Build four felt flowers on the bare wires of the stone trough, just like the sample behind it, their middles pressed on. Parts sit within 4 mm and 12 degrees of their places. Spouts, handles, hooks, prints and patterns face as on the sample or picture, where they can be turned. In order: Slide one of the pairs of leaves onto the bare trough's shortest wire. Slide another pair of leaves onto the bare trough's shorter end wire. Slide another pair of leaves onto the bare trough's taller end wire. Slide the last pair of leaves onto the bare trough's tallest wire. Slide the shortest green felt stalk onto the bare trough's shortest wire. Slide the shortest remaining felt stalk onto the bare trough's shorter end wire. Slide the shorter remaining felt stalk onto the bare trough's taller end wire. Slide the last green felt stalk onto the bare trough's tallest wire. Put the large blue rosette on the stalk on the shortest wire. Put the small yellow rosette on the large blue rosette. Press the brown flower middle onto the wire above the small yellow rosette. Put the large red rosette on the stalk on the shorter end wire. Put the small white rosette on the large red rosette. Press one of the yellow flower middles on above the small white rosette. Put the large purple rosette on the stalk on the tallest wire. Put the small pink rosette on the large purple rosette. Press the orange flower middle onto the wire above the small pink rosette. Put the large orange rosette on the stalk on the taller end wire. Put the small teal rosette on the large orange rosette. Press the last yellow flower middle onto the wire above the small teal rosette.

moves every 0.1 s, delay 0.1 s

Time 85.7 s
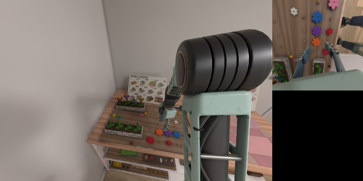C536 R551645343500600501515501401062e530515279

R551522495500517499500
R548523496500517499500
R541525496500515499500
R533525497500511499500
R519520498500506500500
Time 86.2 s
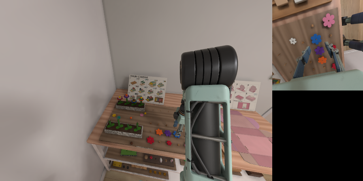C536 R576658340500600500485500401062e538522292

R509516499501503500500
R502510500
R499505500500500499500
hold
hold
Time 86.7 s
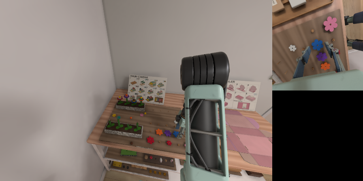C536 R580665340501600500481501402062e542527298

R500500500
hold
R500501500
R500503500
R500506500
R500510500
R500512500
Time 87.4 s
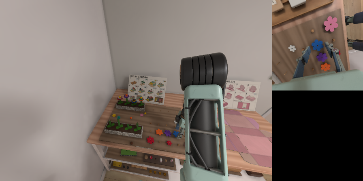C536 R580666340501600500481501402062e542527299

R500511501
R500507500
R500503500
hold
hold
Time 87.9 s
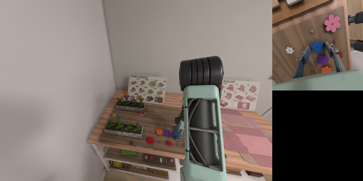C536 R580671340501600500481501402062e544530302

R500500500500500500469
hold
hold
hold
hold
hold
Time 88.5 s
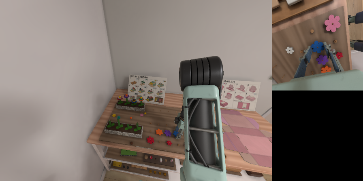C536 R580671340501600500481501402046e544530302

hold
hold
hold
hold
R500494500
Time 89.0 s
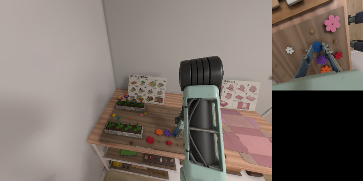C536 R580671340501600500481501402034e544530302

R499486500
R493476501500498500500
R484468501500495500500
R472465502500491500500
R463468502499488500500
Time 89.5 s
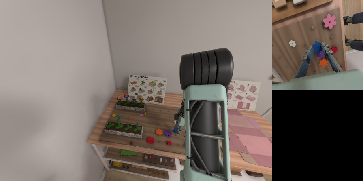C536 R575659341501600501486501401034e540524295

R457471504499485500500
R454474504500484501500
R452476504500484501500
R451479504499484500500
R451481505499483500500
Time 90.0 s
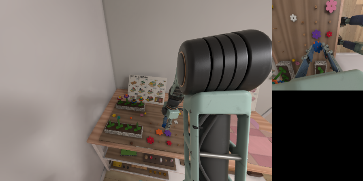C536 R551644342501600501515501401034e531515280

R451483505500484501500
R449484504500483501500
R449486504500483500500
R448487505500483500500
R448489505500483501500
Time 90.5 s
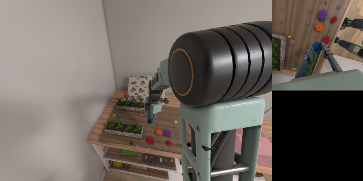C536 R523635344501600501545500411034e526513272

R447492505500482501500
R448496505500482501500
R448502505500483501500
R450507505500483501500
R460515503500486500500
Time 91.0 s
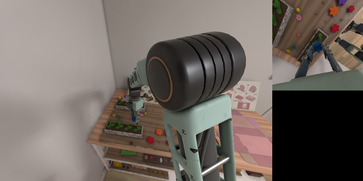C536 R494633346500600501571500430034e518515274

R472521502500491500500e481512511
R486521501500496501500
R495516501
R500509500
R500505500
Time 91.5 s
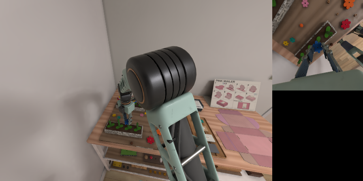C536 R484642347500600501579500439034e510521280

R500502500
R500500500500499500500
hold
R501500500
hold
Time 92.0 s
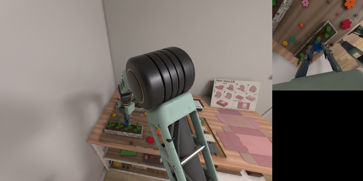C536 R484643347500600501580501439034e510521280

R500503500
R500505501
R500505501
R500505501
R500505500
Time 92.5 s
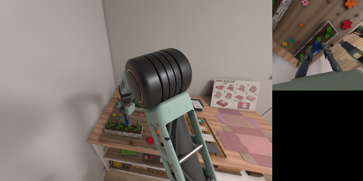C536 R484644347500600501580500439034e510522281

R500506500
R500507500
R500506500
R500505500
R500505501
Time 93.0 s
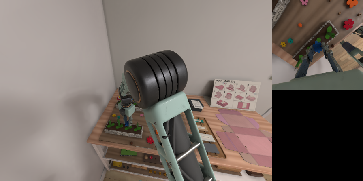C536 R484648347500600501580500439034e509523282

R500505501
R500505500500500500526
hold
hold
hold
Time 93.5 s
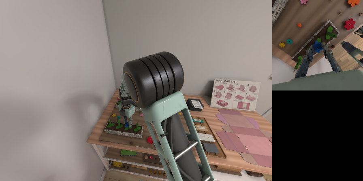C536 R484650347500600501580500439034e508524283

hold
hold
hold
hold
hold
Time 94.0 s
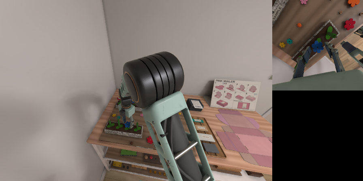C536 R484650347500600501580500439060e508524283

hold
R500494500
R500487500
R499478501500501500500
R496473504500502500500
R489476511500507500500
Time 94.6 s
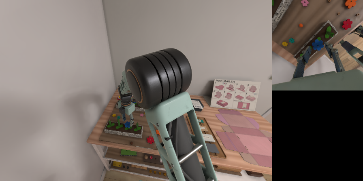C536 R484643348500600501579501438060e510522281

R482482520500512500484
R475492527500515500500
R472499530500517500500
R471505531500518500500
R471508531500518500500
